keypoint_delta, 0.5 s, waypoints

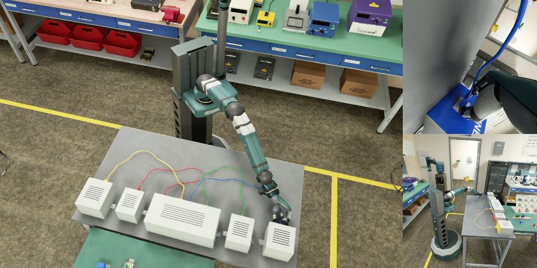R 381 1464 589, -21 29 -93, 97 13 -18, 13, tips 16 27 124, 15 67 126, 7 44 69. Base. Camera 2369, 0 79 61, 100 0 0

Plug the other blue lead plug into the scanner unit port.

R504482516507500499499499501t500500500i500500499m499500505 B500500500
